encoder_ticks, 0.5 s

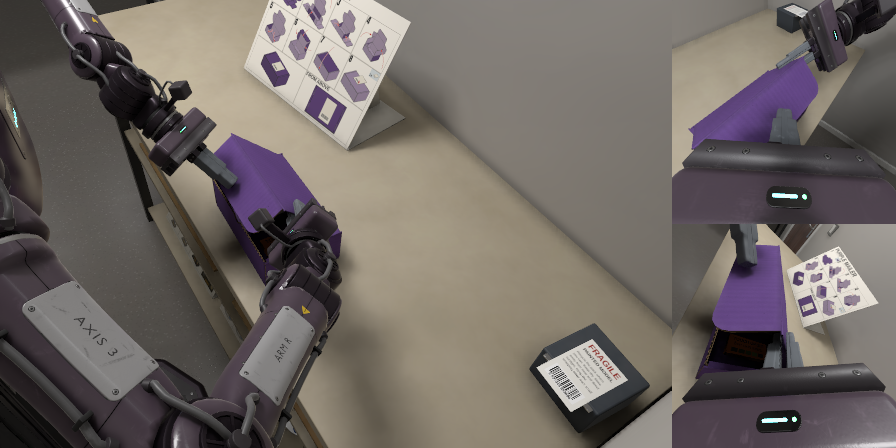R joints 46 62 -86 105 -6 18 1, 467 -72 987, 33 87 -37, 71 3 70, 6. L joints 66 62 -116 131 8 -26 60, 387 26 1007, 50 -66 -56, -79 -61 0, 0. Torso joints 852. Base. Camera 198 -618 1665, 35 55 -76, 87 -48 6
2574,2759,1070,3246,1981,2248,2058,6,2802,2749,727,3536,2142,1756,2729,0,852,0,0,2048

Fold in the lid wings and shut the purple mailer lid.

2520,2757,1056,3244,2082,2254,1957,0,2705,2641,730,3442,2278,1671,2702,0,851,0,0,2048
